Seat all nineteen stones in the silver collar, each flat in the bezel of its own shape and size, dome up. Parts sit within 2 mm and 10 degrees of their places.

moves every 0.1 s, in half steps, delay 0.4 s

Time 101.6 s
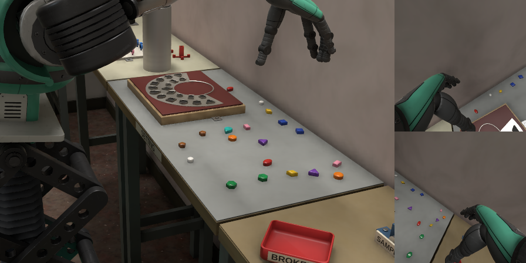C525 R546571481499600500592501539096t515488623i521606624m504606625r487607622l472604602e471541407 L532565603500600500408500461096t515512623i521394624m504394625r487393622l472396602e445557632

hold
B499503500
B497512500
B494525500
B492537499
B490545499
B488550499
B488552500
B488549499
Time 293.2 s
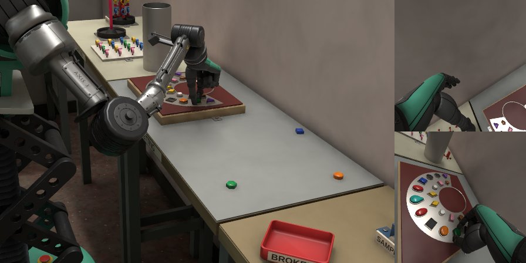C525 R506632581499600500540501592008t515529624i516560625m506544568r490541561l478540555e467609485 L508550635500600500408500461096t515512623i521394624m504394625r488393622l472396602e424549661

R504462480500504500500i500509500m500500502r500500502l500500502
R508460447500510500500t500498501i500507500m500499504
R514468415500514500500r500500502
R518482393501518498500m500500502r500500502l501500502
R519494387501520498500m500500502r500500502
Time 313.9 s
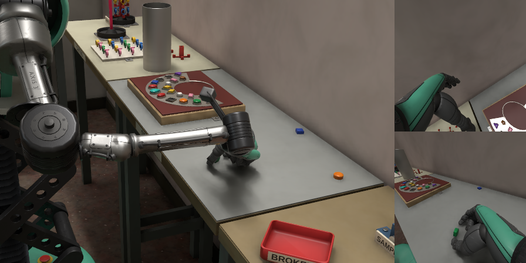C525 R518640511455578544569499572022t516521624i515573625m507544574r490540566l478539559e444599450 L508550635500600500408500461096t515512623i521394624m504394625r487393622l472396602e424549661

R496516505i500496500
Rt497503500i499496500
Ri499496500
Ri500496500
Rt497504500i500495500
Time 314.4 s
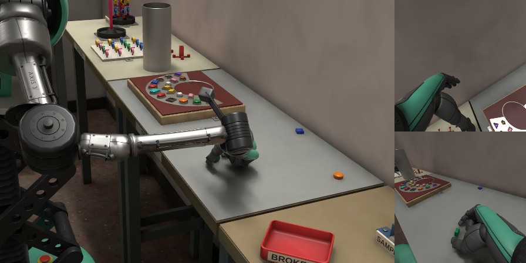C525 R517640512456578545570499572018t518524624i516570625m507544574r490540566l478539559e443600450 L507550635500600500408500461096t515512623i521394624m504394625r487393622l472396602e424549661

R495516502497500501500i500495500
R493512502493500497500t497505500i500494500
R492510503488500491500t497505500i500493500
R490506503482500484500t497505500i500493500
R490502505478502480500t497505500i500491499
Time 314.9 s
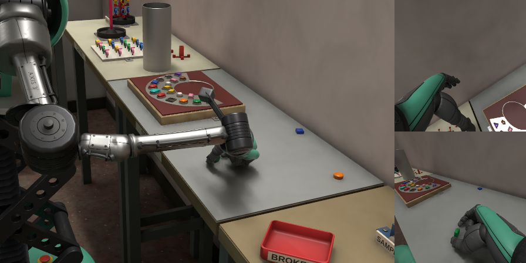C525 R518640512456578545570498572018t518523624i516568626m507544574r490540566l478539559e443600451 L507550635500600500408500461096t515512623i521394624m504394625r487393622l472396602e424549661

R490498505475502477500t497506500i500490499
R491496505473502475500t498503499i500494498
R491494505473500475500t499504498i501492497m500500498r500500498l501500498e483472478
R491494505473500475500m500500497r500500497
R493492506475502475500i501495499m500500497l501500497
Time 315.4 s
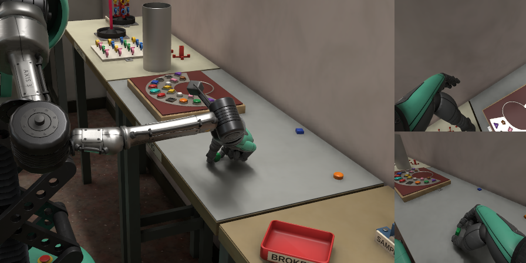C525 R517640512467588535570499571010t517528625i515562627m507544574r490540566l478539559e441597448 L507550635500600500408500461096t515512623i521394624m504394625r487393622l472396602e424549661

R493492506476502473500m500500497r500500497
R494490504476502473500
R494492504475500475500t501506499m500500497r500501498l500501499
R493494506475500475500
R493496506475502475500
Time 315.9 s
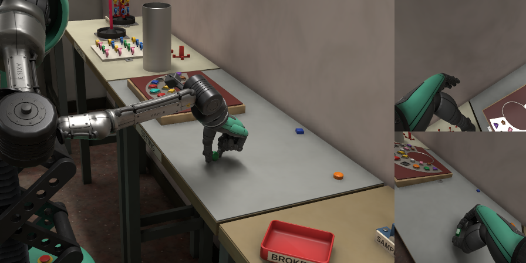C525 R516639513485598515571500571010t515527624i516560626m507544572r490540564l479539557e436592443 L508550635500600500408500461096t515512623i521394624m504394625r487393622l472396602e424549661

R493496506475502475500
R494496504473502475500
R494496504473502475500
R494498504473502475500
R496498505475500475500
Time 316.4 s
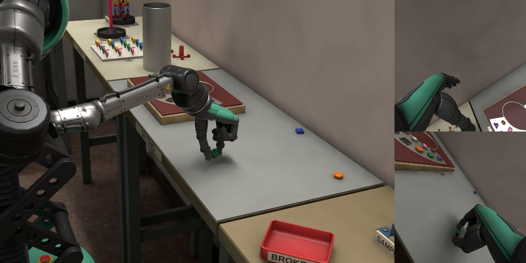C525 R515637513508600494571499570010t515527624i516560626m507544568r490541561l479540555e434590441 L508550635500600500408500461096t515512623i521394624m504394625r487393622l472396602e424549661

R496500505475500475500
R494500504475502477500
R495502502476502478500
R497504503481502482500e510506506
R499508502486500486500
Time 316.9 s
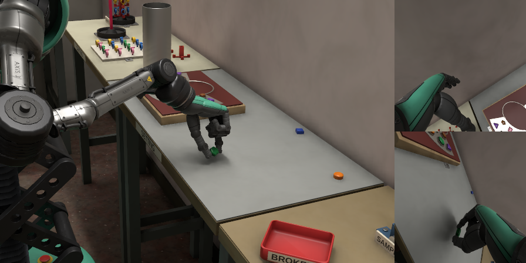C525 R515636513529592472572499570010t515527624i516560626m507544568r490541561l479540555e434591441 L508550635500600500408500461096t515512623i521394624m504394625r487393622l472396602e424549661

R500510500492500493500
R498516499
R498514499
R500512500500500500500
hold
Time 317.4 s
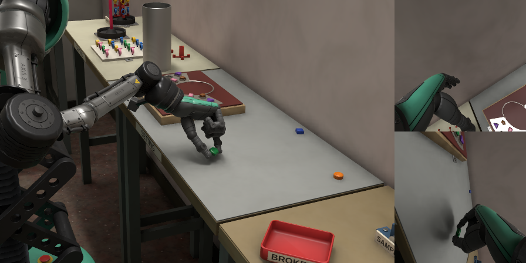C525 R515637514544578456572499570010t515527624i516560626m507544568r490541561l479540555e436592443 L508550635500600500408500461096t515512623i521394624m504394625r488393622l472396602e424549661

hold
hold
R500502500
R500504500
R500504500
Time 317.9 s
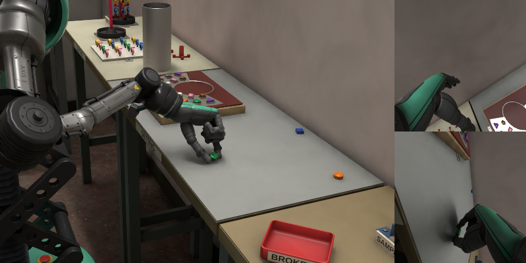C525 R515639513544578455572499569010t515527624i516560626m507544568r490541561l479540555e435594444 L508550635500600500408500461096t515512623i521394624m504394625r487393622l472396602e424549661

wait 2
Rt501503499i500497499
R500500500t501500500i501500500
Rt500499500i500501500
Rt500498500i500502500
Rt500498500i499503500
Rt500497500i499504500
Rt500491500i499512499m500500502r500500502l500500502
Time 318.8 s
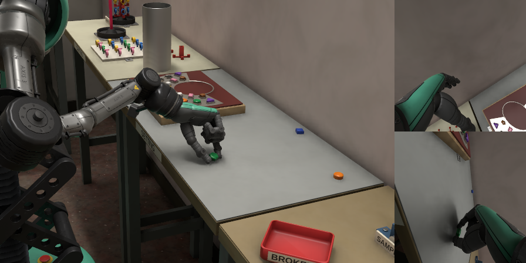C525 R515640514544578455572499569010t514527624i516561626m507544568r490541561l479540555e435594444 L508550635500600500408500461096t515512623i521394624m504394625r487393622l472396602e424549661

R499498497t501491500i500509499m500499503l500499502
R498492499t501492500m500499504r500499503l500499503
R500484500t501497500i500501500m499499503r500500502l500500502
R500470500t500502500m499500503r500500502
R500462500t500505500r500500502l501500501
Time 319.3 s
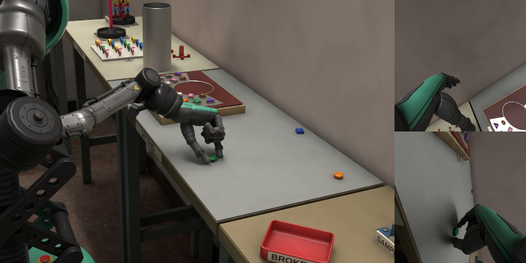C525 R515640514544578455572499569017t514523624i515566626m507544569r490541561l478540556e435594444 L508550635500600500408500461096t515512623i521394624m504394625r487393622l472396602e424549661

R497474501t500506500
Rt500504500
R500498500
hold
hold
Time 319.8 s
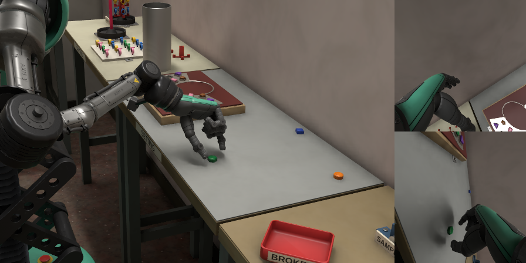C525 R515635513544578455572499569024t515518624i515572625m506543574r490540565l478539559e436592443 L508550635500600500408500461096t515512623i521394624m504394625r487393622l472396602e424549661

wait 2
R500498500503502503500t500502500i500498500
R501498498508506507500t500504499i500496499m500500498r500500498l500500498
R503498497515510512500t500502500i500498500m500501500r500500499l500499500
R503500497519514516500t500499500i499500500r500500501l500500501
R503498499521514517500i500501500r500500501l500500501
R503498499524514516500m500500501
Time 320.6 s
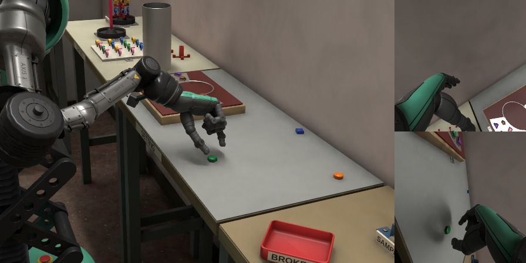C525 R514633514543578456572499569020t515522624i515572625m506543574r490540566l479539559e437592443 L508550635500600500408500461096t515512623i521394624m504394625r487393622l472396602e424549661

R503498497524514516500
R502500494524516516500
R501500496524516516500
R501500496525516514500
R503500497525514512500
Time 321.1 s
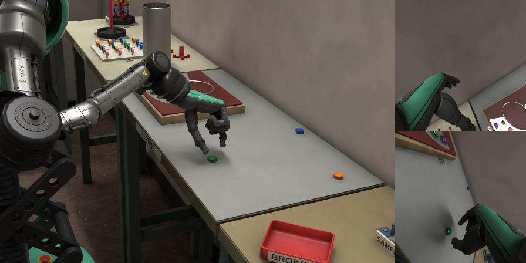C525 R515633514528589465580498561019t515523624i515571625m506544574r490540566l479539560e436594444 L508550635500600500408500461096t515512623i521394624m504394625r487393622l472396602e424549661

R502502494525514512500
R502502494523514511500
R501502496522514511500
R501506496519512507500e488510504
R501508496515508506500
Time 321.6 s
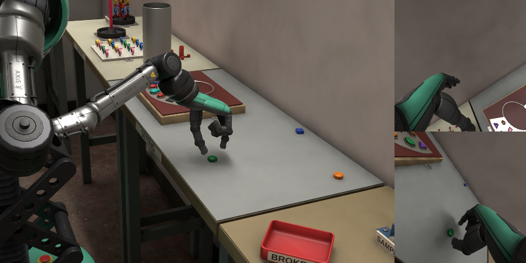C525 R515634513514597481587497550020t515523624i515571625m506543574r490540566l479539560e432599446 L508550635500600500408500461096t515512623i521394624m504394625r487393622l472396602e424549661

hold
R500500500
hold
hold
hold
